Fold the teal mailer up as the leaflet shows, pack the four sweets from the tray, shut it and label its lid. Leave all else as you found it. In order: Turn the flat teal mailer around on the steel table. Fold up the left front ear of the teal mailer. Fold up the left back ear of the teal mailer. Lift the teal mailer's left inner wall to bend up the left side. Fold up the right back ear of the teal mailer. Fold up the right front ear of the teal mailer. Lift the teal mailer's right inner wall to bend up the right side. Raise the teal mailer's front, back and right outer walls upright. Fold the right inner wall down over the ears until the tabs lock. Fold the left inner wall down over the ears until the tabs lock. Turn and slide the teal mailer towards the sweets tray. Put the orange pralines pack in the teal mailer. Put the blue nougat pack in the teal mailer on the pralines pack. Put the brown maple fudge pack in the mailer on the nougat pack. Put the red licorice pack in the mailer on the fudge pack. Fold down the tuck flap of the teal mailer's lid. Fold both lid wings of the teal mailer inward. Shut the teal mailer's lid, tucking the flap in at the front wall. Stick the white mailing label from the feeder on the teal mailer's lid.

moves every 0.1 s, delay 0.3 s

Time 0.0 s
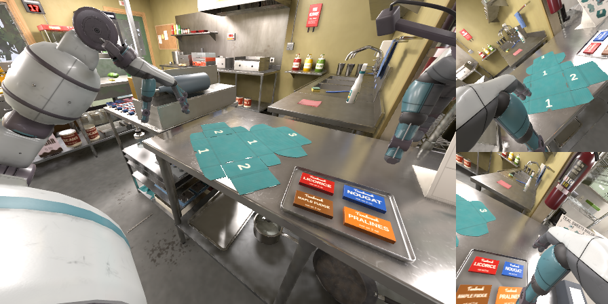C532 R586539322499600500576501565119t521486652i530630654m506630655e630507211 L449546385500600500424500435119t521514652i530370654m506370654e358567325 E550532

hold
R500498500e501503501 L500498500
R500493500e501509505 L500494500e504500504
R499487499e501510508 L500488500e507499506
R499482500e500506509 L500482500e508493507
R500476500e498499508 L500476499e507486506
R500473500500500499500e497497508 L500473499500500500500e507483507
R500470500e497493508 L500470500e507480508
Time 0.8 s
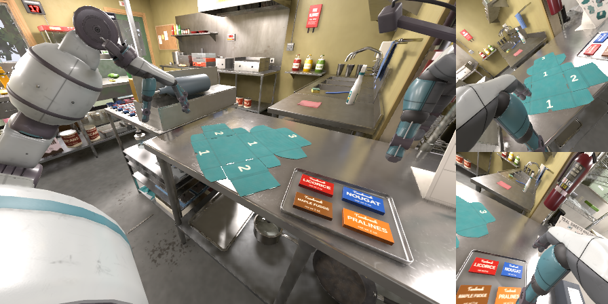C532 R587538323499600500576501565119t521486652i530630654m506630655e631513213 L449545385500600500424500435119t521514652i530370654m506370654e360571327 E550532

R500472500e496491506 L500472500e506480507
R500476500e497489504 L500476500500500500500e504481504
R499476500e497488504 L500476500e503481503
R499476500e497487504 L500476500e503480503
R500477500e497487503 L500476500e503480503
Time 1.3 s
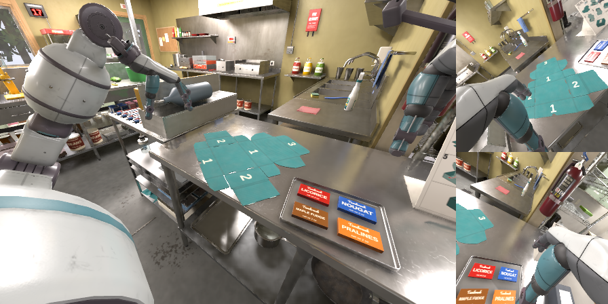C532 R589536325500600500576500565119t521486652i530630654m506630655e632523219 L452544387500600501424500435119t521514652i530370654m506370654e366574333 E550532

R501476500e496487503 L500476500e503480503
R500476500e496486503 L500476500e503480503
R499476500e496486503 L500476500e503481503
R499478500e496487502 L500479500e503482502
R500478500e496487502 L500478500e503481502
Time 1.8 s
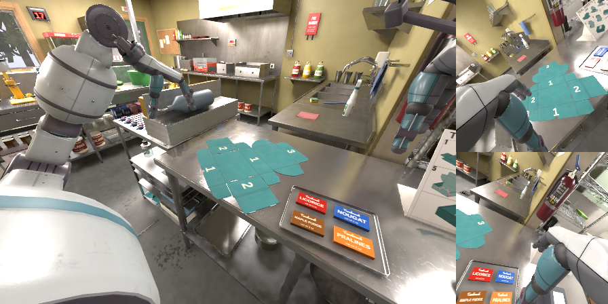C532 R591536327500600500576500565119t521486652i530630654m506630655e633529223 L454544389500600501424501435119t521514652i530370654m506370654e370576336 E550532

R501479500e495488502 L500478500e503481502
R501480500e494491503 L501479500e503482502
R500483501e494493503 L501482500e503484501
R500489501e494497502 L501487501e503488499
R501496501e495505504 Le504495499
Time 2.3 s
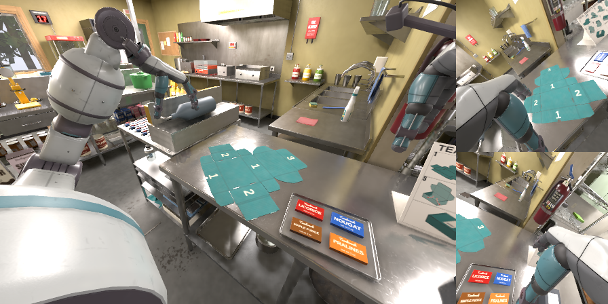C532 R594537329500600500576500565119t521486652i530630654m506630655e634534227 L457545391500600501424500435119t521514652i530370654m506370654e374579340 E550532

R501501501500500501500e497510504 L501500501
Re499509503
R500498500500500500500 L500498500500500500500
hold
hold
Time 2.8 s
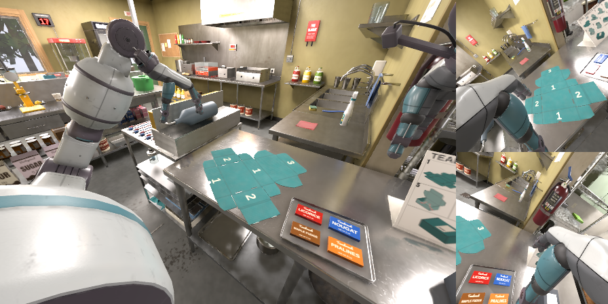C532 R597543332499600500576501565119t521486652i530630654m506630655e633543231 L460549394500600500424500435119t521514652i530370654m506370654e378582342 E550532

E494501
E472505
E440512
E405519
E379524
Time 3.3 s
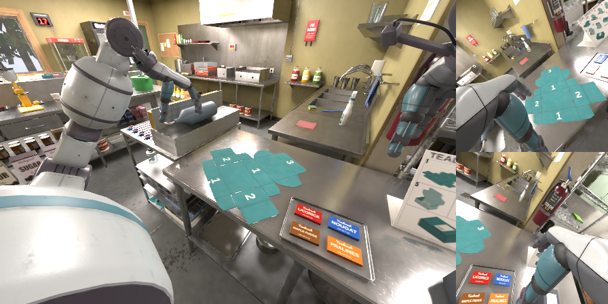C532 R596542332499600500575501566119t521486652i530630654m506630655e633543233 L458549393500600500424500434119t521514652i530370654m506370654e377582341 E549532

E367526
E371526
E391522
E425515
R500500500
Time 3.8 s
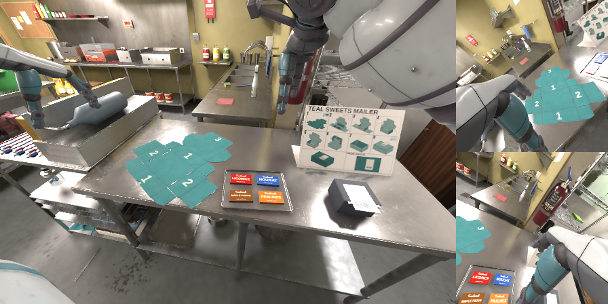C538 R531540366499600500532501595119t521486652i530630654m506630655e613541299 L381547350500600500468500405119t521514652i530370654m506370654e337580264 E519538

hold
hold
hold
hold
hold
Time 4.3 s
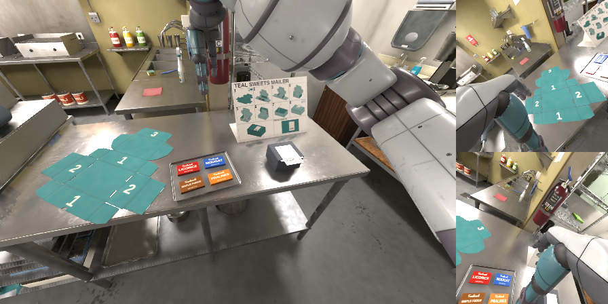C542 R485539369500600499500501600119t521486652i530630654m506630655e585540332 L348545305500600500500500400119t521514652i530370654m506370654e335579210 E500542

hold
B501500504
B502502513
B505504526
B508506539
B510507552
B511509562
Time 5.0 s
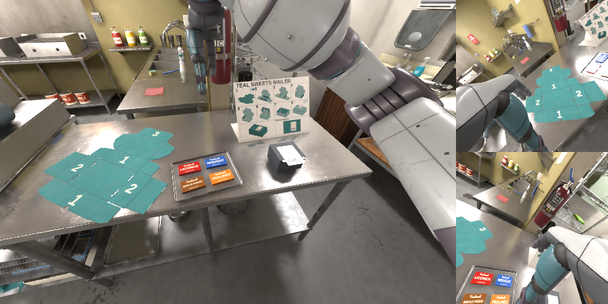C542 R485538369499600499499501600119t521486652i530630654m506630655e585540331 L348545305499600500500500400119t521514652i530370654m506370654e335579211 E500542

B512510570
B514511575
B514511579
B515511580
B514511578
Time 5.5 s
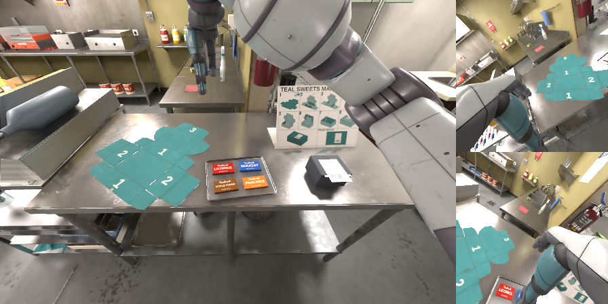C542 R485539369499600499499501600119t521486652i530630654m506630655e589540329 L348545305500600500500500400119t521514652i530370654m506370654e336579213 E500542

B514511574
B512510568
B511508559
B509507549
L502499500 B507505537
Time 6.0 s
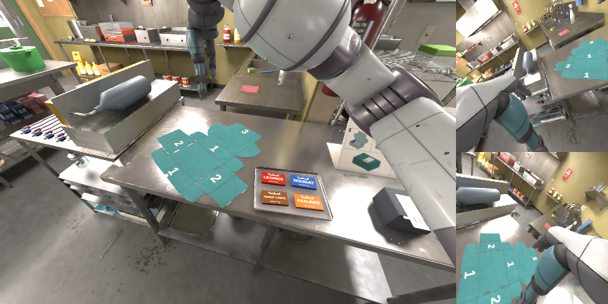C542 R485539369500600499499501600119t521486652i530630654m506630655e589540329 L348545305500600500500500400119t521514652i530370654m506370654e336579213 E500542

B504503525
hold
hold
hold
hold
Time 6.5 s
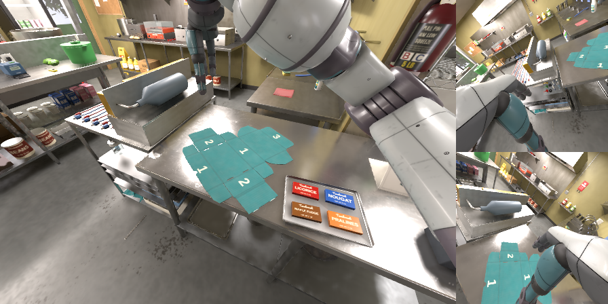C542 R485539369500600499499501600119t521486652i530630654m506630655e586540331 L348545305500600500500500400119t521514652i530370654m506370654e336579210 E500542

hold
hold
hold
hold
hold
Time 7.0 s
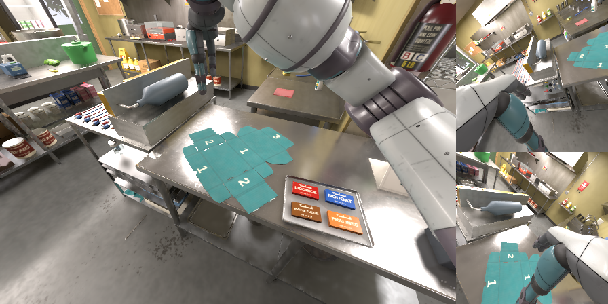C542 R485538369500600499499501600119t521486652i530630654m506630655e585540332 L348545305500600500500500400119t521514652i530370654m506370654e335579210 E500542

R504520492502493501500t500501500i500499500m500499500e526499492
R507541484503487501500t500504501i500496501m500495500e547499485
R512552479503484501500t500508501i500492501m500492500e550513482
R512551479503483502500t500510501i500490501m500490500e542529482
R510551480503483502500t500511500i500490500m500489500e538538481
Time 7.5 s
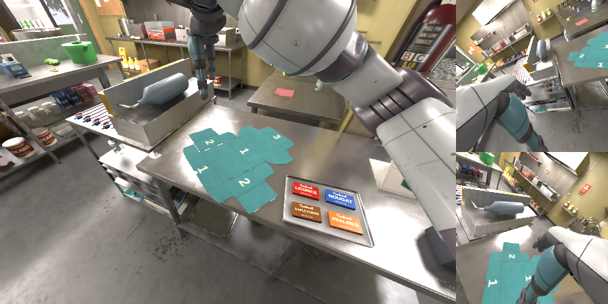C542 R485544367499600501493499600119t521487652i530628654m506630654e588540331 L348546305500600500500500400119t521514652i530370654m506370654e336579209 E500542

R509552480503483502500t500510500i500490500m500489500e537540479
R509551480503483502500t500501500i500501500m500499500e536538476
R510551480503483502500t500510501i500495500m500496500e536536473
R511550480503484502500t500503500i500499500m500498500e534534471
R510552479503484502500t500504500i500497500m500495500e533533469
